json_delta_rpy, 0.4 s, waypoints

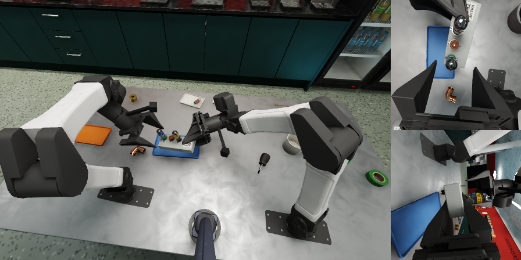R 226 103 985, -41 88 -23, -11 20 97, 24. L 229 207 1004, 6 -52 -85, -99 5 -10, 75. Camera -86 13 1488, 60 11 -79, 18 -98 0

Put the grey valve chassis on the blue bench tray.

{"right": {"position": {"x": -1.3, "y": -0.5, "z": -1.6}, "grip": 0.19}, "left": {"position": {"x": -0.9, "y": -1.5, "z": -5.4}}}
